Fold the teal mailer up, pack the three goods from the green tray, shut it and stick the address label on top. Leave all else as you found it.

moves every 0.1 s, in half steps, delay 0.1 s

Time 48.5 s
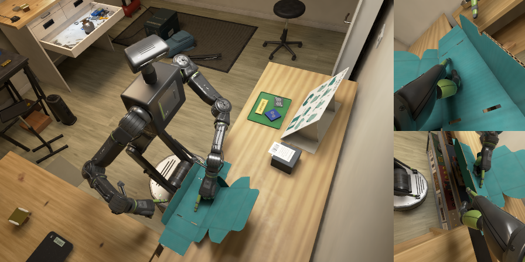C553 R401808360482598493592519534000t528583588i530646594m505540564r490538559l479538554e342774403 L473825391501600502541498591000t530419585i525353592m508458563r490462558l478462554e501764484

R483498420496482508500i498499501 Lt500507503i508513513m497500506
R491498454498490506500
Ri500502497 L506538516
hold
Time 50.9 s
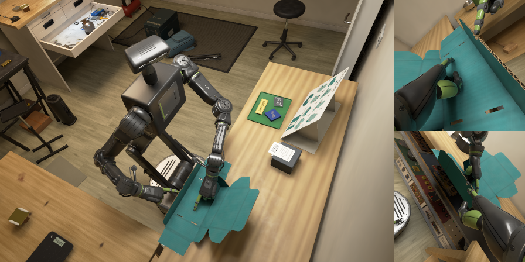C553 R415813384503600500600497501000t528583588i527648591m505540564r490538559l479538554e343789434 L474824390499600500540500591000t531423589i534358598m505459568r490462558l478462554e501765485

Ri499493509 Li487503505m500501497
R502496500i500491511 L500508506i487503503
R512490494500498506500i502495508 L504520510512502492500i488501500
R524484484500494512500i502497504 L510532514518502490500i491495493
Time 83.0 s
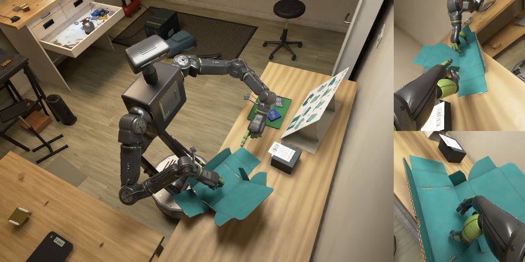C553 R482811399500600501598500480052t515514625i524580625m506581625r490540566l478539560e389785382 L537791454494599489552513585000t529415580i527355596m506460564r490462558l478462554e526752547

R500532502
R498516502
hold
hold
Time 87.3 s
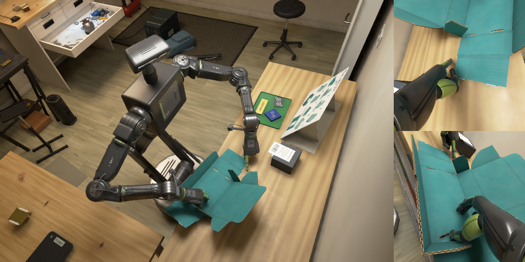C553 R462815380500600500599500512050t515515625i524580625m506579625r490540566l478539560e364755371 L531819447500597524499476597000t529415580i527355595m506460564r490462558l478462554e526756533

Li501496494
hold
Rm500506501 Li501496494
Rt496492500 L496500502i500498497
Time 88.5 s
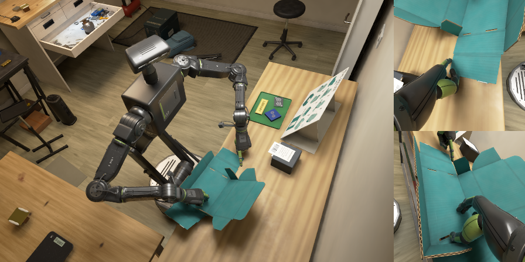C553 R462815380500600499597500523056t514510624i524580625m506583625r490540566l478539560e365754371 L520819456497597522487477597000t529415580i526356595m506460564r490462558l478462554e525757543

R498504502502486500500t502525496i499490499m500489498r500500497l501500497 L456504533504484502500i502511510
R498504504500488500500t501518498i500495500r500500497l501500497 L462504529504488502500i503509509
R502504504500492498500t501509499i500497500m500496500r500500497 L478506518i505506506
R502502504t500496501i501501500m500501501r500500497l500500498 Li505502503
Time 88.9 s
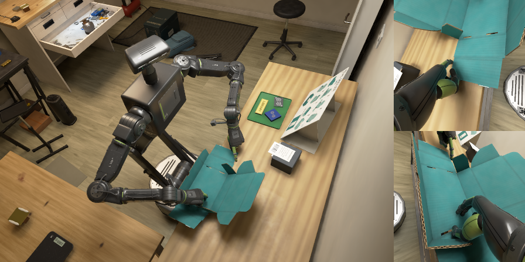C553 R462815379500600500594500533028t515529622i523571625m506572623r490540562l479539556e366755371 L511819462495598520475479595000t529415580i526360600m506460564r490462558l478462554e523759550

Rt500495501i500502500m500502501r500500497l500500498 Li505500500
Rt500494501m500503501r500501498l500501498 Li505498497
R500500504i500502501 L498490502i504497495e506488492
R502492510t500493501i500504501m500503501r500500502l500500502 L500450500502504500500i502497494e512468496
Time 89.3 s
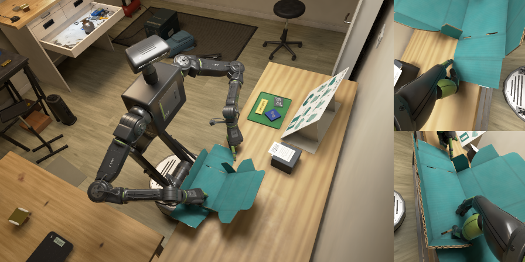C553 R462815380500600500594500534032t515526623i523572624m506573624r490540559l479540554e366756371 L511819463494598521475478594000t529415580i529356596m506460564r490462558l478462554e524759550

R504486518500502502500t500492502i501505501m500504501r500500504l500500503 L502424498494510498500i498498497
R508484524500506500500t500493501i501505500l500499503 L496436500484518498500i496500501
R510488526500510500500m500502500r500500502 L488458502476522498500i497502504
R510492526500510500500r500500502l500500502 L486466500472524500500
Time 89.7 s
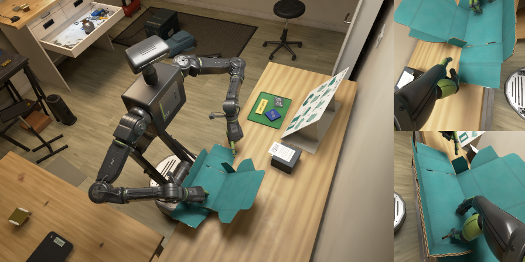C553 R463814382500600500595500531044t515518624i524577625m506577625r490540563l478540556e367756371 L510807461496599516482484597000t529415580i529354593m506460564r490462558l478462554e525753553

R510494524500510500500r500500502l500500502 L488468496472524500500
R510496524500510500500r500500502 L488468494472524498500
R510496522500510500500r500500502l501500501 L488470488472524498500
R510496522498510500500l501500501 L490478476472522500500
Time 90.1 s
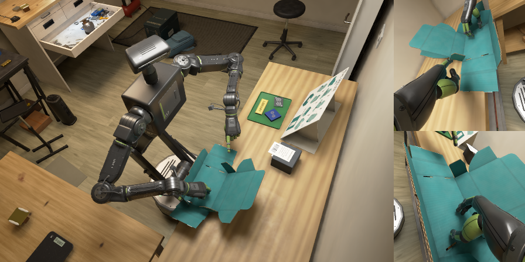C553 R466813388500600500597500523048t515516624i524578625m506578625r490540565l478539559e369761372 L507799459499600492503508600000t529415580i527356597m506460564r490462558l478462554e522753562

R510496524498510500500 L495492460474518500500
R510496524500510500500 L501518434480510500500
R510496522500510500500 L505536416484506502500
R510496522500510500500 L507542408486504502500
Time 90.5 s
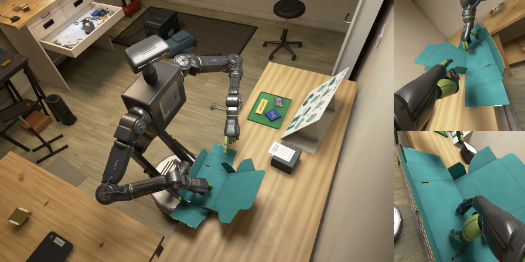C553 R468812393500600500599501515048t515516624i524578625m506578625r490540566l479539559e372767373 L507800447497597476514525596000t529415580i527356597m506460564r490462558l478462554e523759554

R508498520500508498500 L507536424488502502500e503528434
R504508512 L503518462
R498516506 L498502492
R498518504
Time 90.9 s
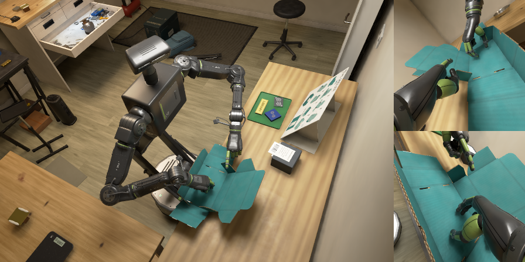C553 R470814396500600500599500510048t515516624i524578625m506578625r490540566l479539559e373770375 L508807433495595470515531594000t529415580i527356597m506460564r490462558l478462554e523762545

R500516502 L498498504
R498510502
R498510502
hold
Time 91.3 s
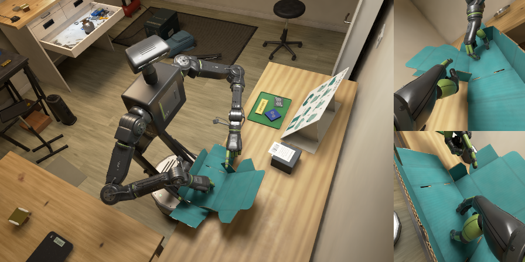C553 R470815396500600500599500510048t515515624i524578625m506578625r490540566l479539559e373771375 L508807434495595469515531594000t529415580i527356597m506460564r490462558l478462554e523762545

hold
R498512502m500501501 L514516492
R498514502 L530534484
R498516500t500502500 L534540480500498500500
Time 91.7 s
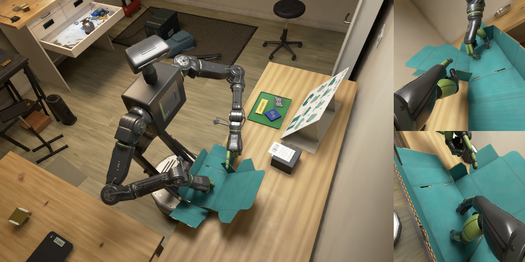C553 R470815396500600500599500510049t515514624i524578625m506578625r490540566l479539559e373771375 L509808433495595469515531594000t529415580i527356597m506460564r490462558l478462554e523763545

R496518500 L530536476
R496520500m500502501 L508524466
R496522500 L487512460
Rt500503501 L472510478500500500500
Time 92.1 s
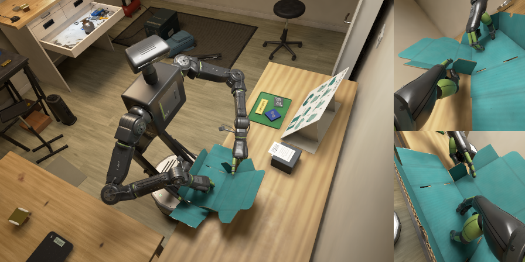C553 R470815396500600500599500510049t515514624i524578625m506577625r490540566l479539559e373771375 L514816426495595469514531594000t529415580i527356597m506460564r490462558l478462554e522766536

Rt500504501i499500500m500503501 L470514502
L468514516t499500500
L466514520t498500500i500501501
Rt499504500m500503501 L464518520
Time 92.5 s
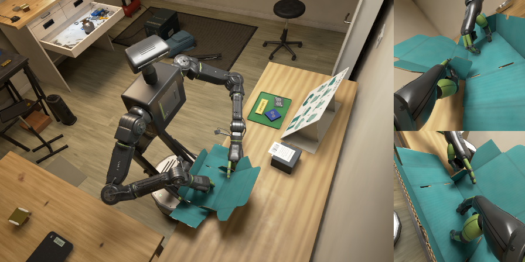C553 R470815396500600500599500510049t515515625i523578625m506578625r490540566l479539559e374771375 L507818426495595468514532594000t529415580i527355595m506460564r490462558l478462554e520770538

L466524516i499504505
L472530504i499506507
L480532492i499508509
L492528492i498510511
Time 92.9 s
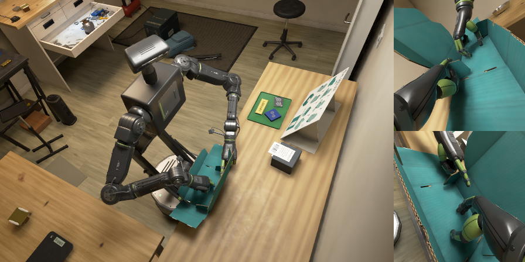C553 R470815396500600499599500510048t515516624i523578625m506579625r490540566l479539559e374772375 L499820427495594467515533593000t527415580i527356595m506460564r490462558l478462554e517774539

L502522498
Li497507508m499500499
Lm498500499
R498516500502500500500t500496500i500506500m500508501 Li498506507m498500498
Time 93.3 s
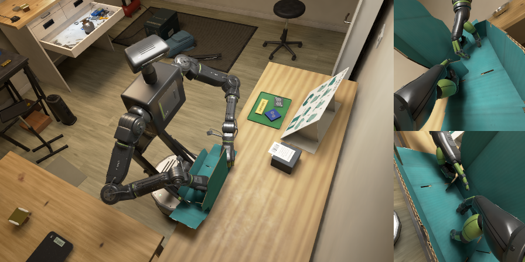C553 R470815396500600499599500510048t515516624i523578625m506579625r490540566l479539559e374772375 L498821426495594466515535593000t527416581i527357597m506460564r490462558l478462554e517775538

R492484496510504498500t500492500i500508500m500512501
R484448490518510496500t500490500m500513501 L506522502i499507508m500501500
R480428484524514494500t500494500m500505500
R480432482528516494500m500498499e458420483
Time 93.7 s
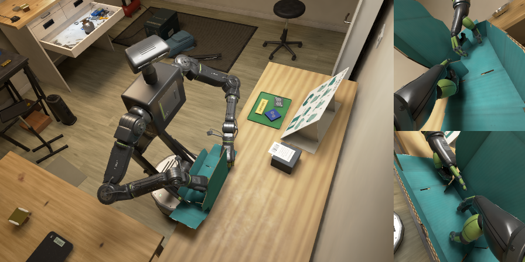C553 R468808395502600508600498505065t515508624i523586625m506591626r490540566l479539559e368762372 L498821426495594465515535592000t527416581i526355596m504460563r490462558l478462554e517775539

R482440480528516494500m500496499e460418489
R484444482528516496500e462440499
R482452474528514496500e462496519 L506524504
R477462462528514494500
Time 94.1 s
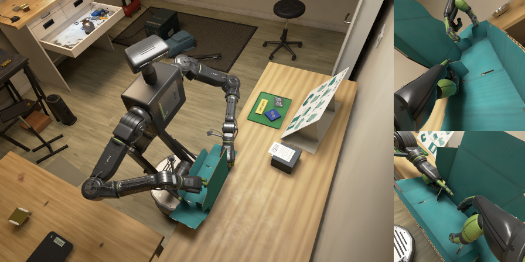C553 R464796392508596526600494493065t515507624i523586625m506587625r490540566l479539559e361750371 L498821426495594465515535592000t527416581i527355596m504461563r490462558l478462554e517775539

R469474446530514492500
R463486435532512492500 L506524504
R459494431532510492500
R457498429530510490500
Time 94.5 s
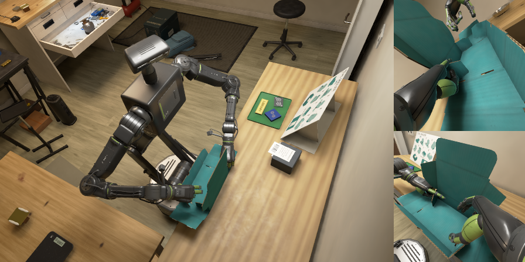C553 R456789380518585549597491480065t515507624i523586625m506587625r490540566l479539559e352764383 L498821426495594465515535592000t527416581i527355596m504461563r490462558l478462554e517775539

R453498425528508488500 L506526504
R447498421526504488500
R443500419522498488500
R441502421516494488500e514500488
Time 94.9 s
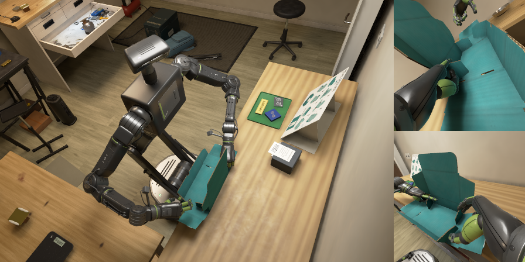C553 R446788367528573562595487472065t515507624i523586625m506587625r490540566l479539559e352770387 L498821426495593465515536592000t527416581i527355596m504461563r490462558l478462554e517775539

R441512425514492488500e518494482
R441524431512490486500e528496476 L506526504
R451548451510490488500
R468576480508488492500 L508528504
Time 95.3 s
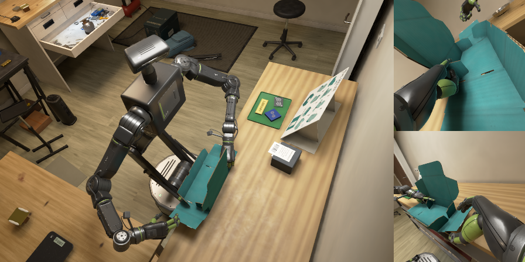C553 R430792349533560573595478476065t515507624i523586625m506587625r490540566l479539559e358771383 L498821426495593465515536592000t527416581i527355596m504461563r490462558l478462554e517775539

R488588510506488494500
R508582534504490496500
R514556534
R508522516
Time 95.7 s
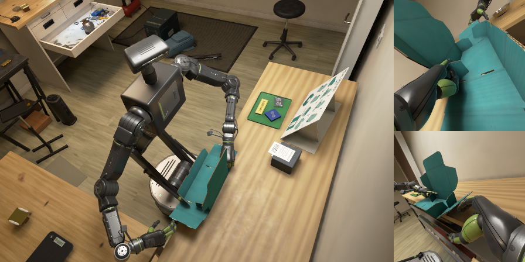C553 R427809353530555578595475482065t515507624i523586625m506587625r490540566l479539559e363778385 L498821426495593464515536592000t527416581i527355596m504461563r490462558l478462554e517775539

hold
R502500500500500500500
hold
hold
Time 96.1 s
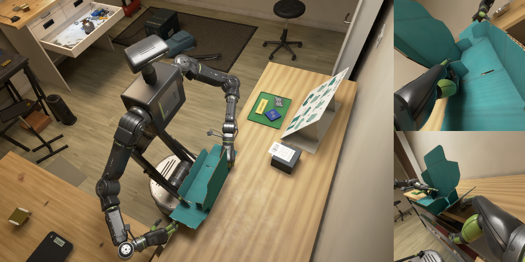C553 R428810354530555578595475482065t515507624i523586625m506587625r490540566l479539559e363778385 L498821426495593464515536592000t527416581i527355596m504461563r490462558l478462554e517775539

R504498500
R506494504
R514482520496504494500
R520470536492510488500e455510539
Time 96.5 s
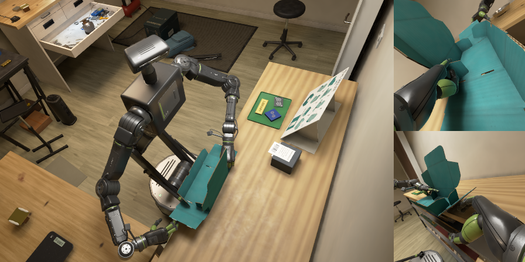C553 R428810355530556577595474482065t515507624i523586625m506587625r490540566l479539559e363778386 L498821426495593464515536592000t527416581i527355596m504461563r490462558l478462554e517775539

R519464544484514488500
R517464544476516488500
R515468542474518488500
R513474540472520490500i501501500
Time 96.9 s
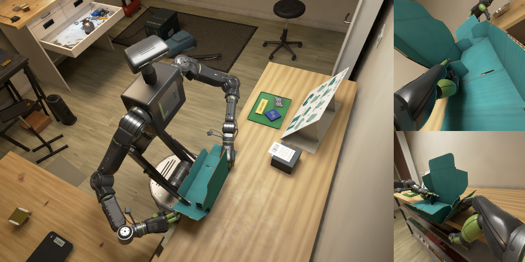C553 R433802365545564562589461476065t515507624i523586625m506587625r490540566l479539559e350782400 L498821426495593464515536592000t527416581i527355596m504461563r490462558l478462554e517775539

R513480540472522492500
R515484538472522494500
R517488540474522494500
R519492542474524494500
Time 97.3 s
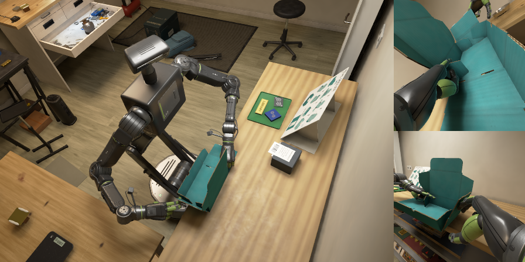C553 R436799372557572538582450471065t515507624i524587625m506587625r490540566l479539559e344786417 L498821426495593465515536592000t527416581i527355596m504461563r490462558l478462554e517775539

R521494542476526498500i501500501
R523496542478528500500
R523500540484530498500
R522502536488532492500i500501500e503506590
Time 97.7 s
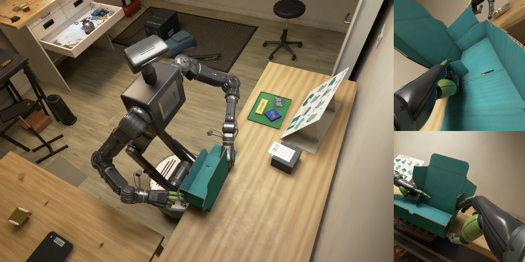C553 R440798380564576512574444463065t515507624i524585626m506587625r490540566l479539559e342788435 L498821426495593465515536592000t527416581i527355596m504461563r490462558l478462554e517775538

R520504530492532486500e507504590
R518504526496528486500i501502500e503496572
R512504516500514492500e499494538
R508504506500502498500e500496510 Li500502502m502499501
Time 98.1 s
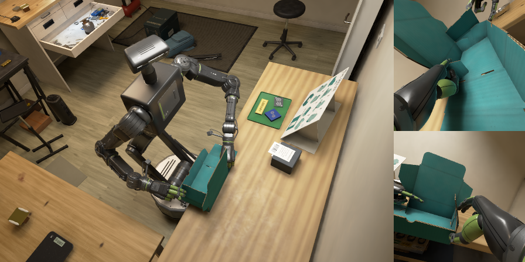C553 R443798385571570495560436452066t515507624i523587626m506587625r490540566l479539559e342787450 L498821426494593465515536592000t527416581i527355596m504461563r490462558l478462554e517775538

Ri502500499 Li500503503m503498502
hold
Li500508508m500499500
R508504500i502499500 Lt499500500i499509510m499501499
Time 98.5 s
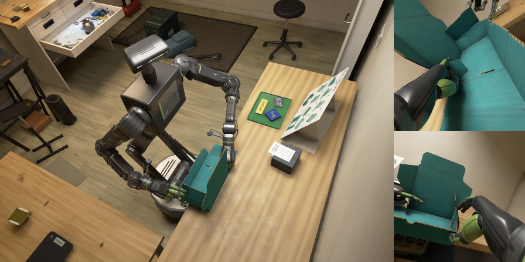C553 R443798385571570495560436452066t515507624i523588625m506587625r490540566l479539559e342787451 L498822425495594466515535593000t527415580i527354593m507459565r490462558l478462554e517775538

R520504498e494500474 Li499506508
R532504494500500504500e499506462 Lt499500500i498504506
R538506493i502498501 L506524504t499499500
R538506495498496506500t501501500i501498501 Li498504506
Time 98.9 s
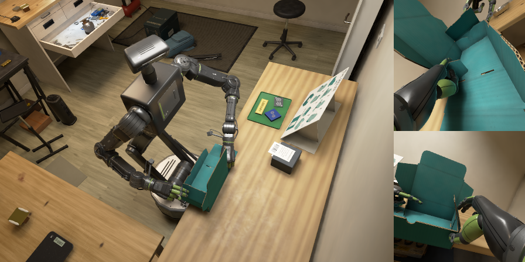C553 R447798383571570494560436452067t514506624i524588625m506587625r490540566l479539559e343789445 L498821425495594466515535593000t526415581i527354593m506460564r490462558l478462554e517775538

R532506504496484514500
R524508514496474520500 Li500506508m499500500
R522508518496470522500 Li500511514
R520508516496470524500t501502500i500498500 Li501511514m498500500
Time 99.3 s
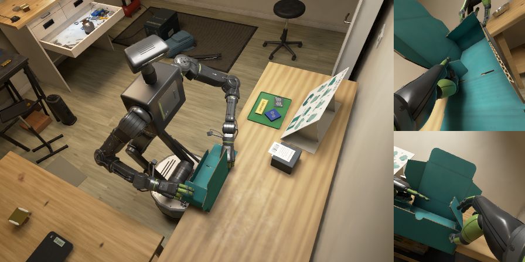C553 R452799386563578502573442465067t515506624i524587626m506587625r490540566l479539559e343789433 L498821425495594465515535592000t526415581i526351590m505460564r490462558l478462554e517775538

R518508516494472526500t501503500
R516510514494474526500 Li501505507m501500500
R516510510492476526500i500498500 Lm503500500
R514512508490476528500 Lm504499500
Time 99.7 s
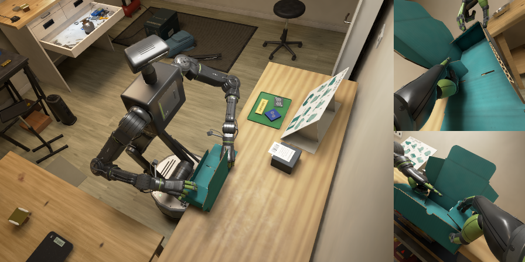C553 R454800389549587508586453481065t515507624i524586626m506588625r490540566l479539559e344787421 L498821425494593465515535592000t526416582i528351590m505460564r490462558l478462554e517775538

R512512506488476528500m501499501 Li500507509
R510512504488478526500i499501500m501498501 Li499508511m500499500
R506512502486480526500 Li499511513m497500500
R504514500484482528500
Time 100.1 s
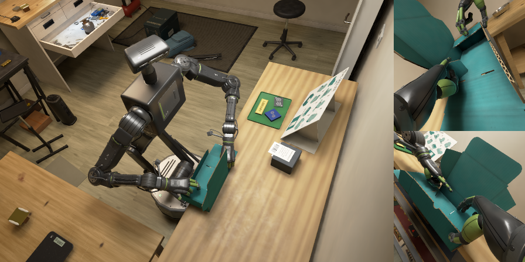C553 R455802390530595506595470499065t516507624i524586626m506588625r490540566l479539559e347782405 L498821425495594465515535592000t526415581i527351590m508459564r490462558l478462554e517775538

R504514498484482528500t499501501m500497500 Li500506508m498501500
R504510498486482524500 Li500508509m499502500
R504506498492490514500t498501500 Li500510511
Rt498501500 Li500512513
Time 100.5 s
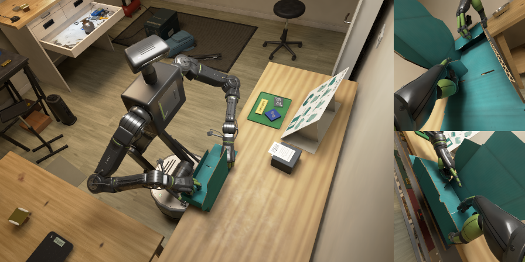C553 R455804390512599497598488514064t517507625i523586626m506587625r490540566l479539559e353775391 L498821425494594465515535592000t526415581i527354594m505460564r490462558l478462554e517775538

R502502498t498503500i500498500m500497500r500500499 Lm501500500
Rt499508500i500496500m500495500r500500497l500500498 Li500508509m502499500
R500502496498496500500t499515499i500492500m500491499
R494504494490486502500t500528495i499487499m499485497r500500497l500500497
R488506492484476502500t501537491i499483498m499481496r500500497
